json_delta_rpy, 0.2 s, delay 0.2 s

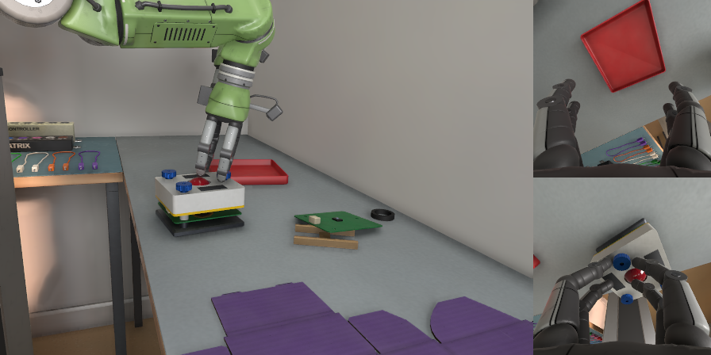R 378 126 92, -21 -5 -98, 20 -98 0, 28, tips 19 -22 147, 18 22 147, -18 21 147, -18 -22 147. L 298 445 170, 0 0 -100, 0 -100 0, 126, tips 18 74 147, 18 -74 147, -18 -74 147, -18 74 147. Base. Camera 632 -545 270, -22 94 -26, 97 24 4

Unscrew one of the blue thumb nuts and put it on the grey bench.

{"right": {"position": {"x": 3.6, "y": 6.2, "z": 0.0}, "rotation": {"roll": -0.1, "pitch": 0.1, "yaw": -25.2}}}
